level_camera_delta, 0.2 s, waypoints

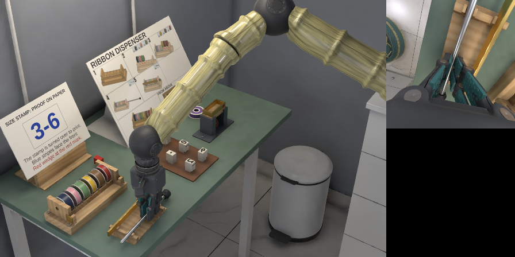R -115 1125 1191, 0 100 0, -87 0 50, 9. Camera 1153, 0 58 81, 100 0 0

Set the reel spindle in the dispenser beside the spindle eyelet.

R501498500500500500491
